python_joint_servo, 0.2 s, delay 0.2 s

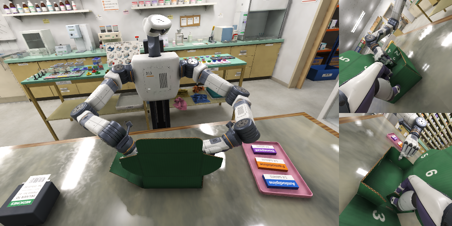R joints 70 29 -64 76 89 -68 -39, 629 -71 41, 7 1 -100, 22 97 3, 0, tips 18 43 123, 16 55 125, 7 45 63, -10 43 56, -21 42 50. L joints 68 37 -64 66 123 -71 -88, 628 132 51, 17 -37 -91, 21 92 -33, 0, tips 16 -40 122, 16 -58 124, 7 -44 65, -10 -42 58, -21 -41 53. Torso joints 572. Base. Camera 1041 -15 569, -84 7 -53, 12 99 -5
right.servo_j([1.223, 0.503, -1.109, 1.330, 1.560, -1.186, -0.684])
right.gripper.move(0.000)
right.move_thumb(0.018, 0.043, 0.123)
right.move_index(0.016, 0.055, 0.125)
right.move_middle(0.007, 0.045, 0.063)
right.move_ring(-0.010, 0.043, 0.056)
right.move_little(-0.021, 0.042, 0.050)
left.servo_j([1.195, 0.646, -1.115, 1.160, 2.155, -1.240, -1.535])
left.gripper.move(0.000)
left.move_thumb(0.016, -0.040, 0.122)
left.move_index(0.016, -0.058, 0.124)
left.move_middle(0.007, -0.044, 0.065)
left.move_ring(-0.010, -0.042, 0.058)
left.move_little(-0.021, -0.041, 0.053)
torso.move(0.572)
base.move(0.000, 0.000, 0.000)

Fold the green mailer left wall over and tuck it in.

right.servo_j([1.233, 0.479, -1.113, 1.279, 1.574, -1.221, -0.696])
right.move_thumb(0.017, 0.060, 0.116)
right.move_index(0.019, 0.038, 0.118)
right.move_ring(-0.010, 0.042, 0.056)
right.move_little(-0.021, 0.042, 0.051)
left.servo_j([1.162, 0.617, -1.110, 1.098, 2.149, -1.244, -1.591])
left.move_thumb(0.018, -0.048, 0.119)
left.move_index(0.018, -0.048, 0.120)
left.move_middle(0.007, -0.045, 0.063)
left.move_ring(-0.010, -0.043, 0.056)
left.move_little(-0.021, -0.042, 0.051)
torso.move(0.571)
